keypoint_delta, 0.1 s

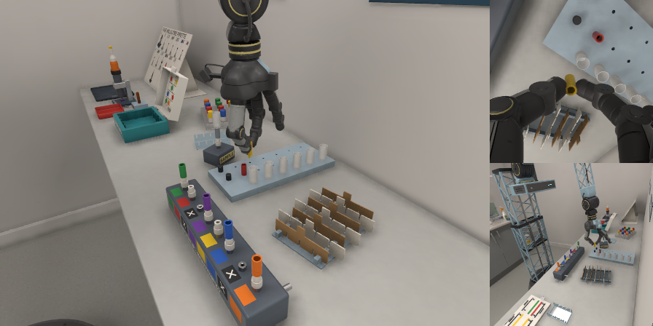R 3 290 600, 3 100 3, 47 -4 88, 7, tips 0 -17 175, 30 100 174, 0 13 177, -30 102 173. Base. Camera 434, -1 50 87, 100 2 0

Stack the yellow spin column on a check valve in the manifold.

R486486450502500506495501493t500517493i500498501m500474487r500495502 B500500500
